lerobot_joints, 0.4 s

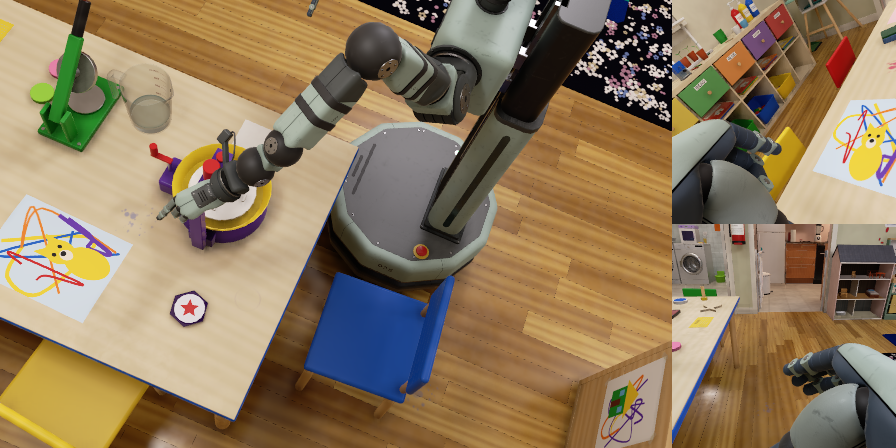R joints 127 10 16 133 -8 64 28, 482 -70 753, 39 65 -65, 89 -44 9, 81, tips 13 -10 103, 18 89 104, 3 90 105, -11 90 102. L joints 152 25 -49 104 -16 8 16, 449 591 835, 32 -5 -95, -54 -83 -14, 61, tips 12 10 103, 13 -89 104, 5 -37 62, -9 -34 55. Torso joints 541. Camera 121 1086 2059, 3 -43 -90, -92 -37 14
{"right_j1.pos": 126.5, "right_j2.pos": 10.2, "right_j3.pos": 16.4, "right_j4.pos": 133.1, "right_j5.pos": -8.1, "right_j6.pos": 63.9, "right_j7.pos": 27.5, "right_grip.pos": 100, "right_thumb_x.pos": 12.5, "right_thumb_y.pos": -10.3, "right_thumb_z.pos": 103.3, "right_index_x.pos": 17.8, "right_index_y.pos": 89.0, "right_index_z.pos": 104.3, "right_middle_x.pos": 3.3, "right_middle_y.pos": 89.6, "right_middle_z.pos": 105.3, "right_ring_x.pos": -10.6, "right_ring_y.pos": 89.9, "right_ring_z.pos": 102.2, "left_j1.pos": 152.2, "left_j2.pos": 24.9, "left_j3.pos": -49.2, "left_j4.pos": 104.3, "left_j5.pos": -15.6, "left_j6.pos": 8.0, "left_j7.pos": 15.7, "left_grip.pos": 75, "left_thumb_x.pos": 12.3, "left_thumb_y.pos": 10.2, "left_thumb_z.pos": 103.2, "left_index_x.pos": 13.1, "left_index_y.pos": -89.1, "left_index_z.pos": 103.8, "left_middle_x.pos": 5.2, "left_middle_y.pos": -36.7, "left_middle_z.pos": 62.3, "left_ring_x.pos": -8.7, "left_ring_y.pos": -33.9, "left_ring_z.pos": 55.1, "t1.pos": 541.1}

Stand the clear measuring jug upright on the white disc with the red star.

{"right_j1.pos": 126.5, "right_j2.pos": 10.2, "right_j3.pos": 16.5, "right_j4.pos": 133.1, "right_j5.pos": -7.9, "right_j6.pos": 63.9, "right_j7.pos": 27.7, "right_grip.pos": 100, "right_thumb_x.pos": 12.5, "right_thumb_y.pos": -10.3, "right_thumb_z.pos": 103.3, "right_index_x.pos": 17.8, "right_index_y.pos": 89.0, "right_index_z.pos": 104.3, "right_middle_x.pos": 3.3, "right_middle_y.pos": 89.6, "right_middle_z.pos": 105.3, "right_ring_x.pos": -10.6, "right_ring_y.pos": 89.9, "right_ring_z.pos": 102.2, "left_j1.pos": 151.6, "left_j2.pos": 8.9, "left_j3.pos": -38.8, "left_j4.pos": 113.0, "left_j5.pos": -5.7, "left_j6.pos": 11.5, "left_j7.pos": 26.7, "left_grip.pos": 75, "left_thumb_x.pos": 12.3, "left_thumb_y.pos": 10.4, "left_thumb_z.pos": 103.2, "left_index_x.pos": 13.2, "left_index_y.pos": -89.4, "left_index_z.pos": 104.0, "left_middle_x.pos": 5.2, "left_middle_y.pos": -36.9, "left_middle_z.pos": 61.9, "left_ring_x.pos": -8.7, "left_ring_y.pos": -33.3, "left_ring_z.pos": 54.8, "t1.pos": 541.1}
